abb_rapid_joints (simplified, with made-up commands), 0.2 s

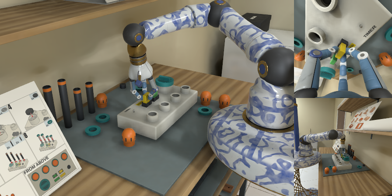R joints 43 74 85 106 -81 92 61, 508 18 925, 0 -21 -98, 100 0 0, 12, tips 0 -21 146, 9 6 148, -9 6 147. Torso joints 558. Base. Camera -78 880 1433, 50 -74 -45, -84 -55 -2
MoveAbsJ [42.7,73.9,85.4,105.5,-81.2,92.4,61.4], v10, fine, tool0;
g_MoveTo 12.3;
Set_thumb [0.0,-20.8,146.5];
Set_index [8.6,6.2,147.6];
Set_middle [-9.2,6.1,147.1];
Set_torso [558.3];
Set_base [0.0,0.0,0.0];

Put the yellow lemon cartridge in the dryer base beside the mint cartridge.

MoveAbsJ [42.7,74.2,85.4,104.9,-80.9,92.3,60.7], v20, fine, tool0;
g_MoveTo 10.0;
Set_thumb [0.0,-20.8,147.5];
Set_index [9.4,2.3,147.2];
Set_middle [-9.3,3.0,146.7];
Set_base [0.1,0.0,0.0];
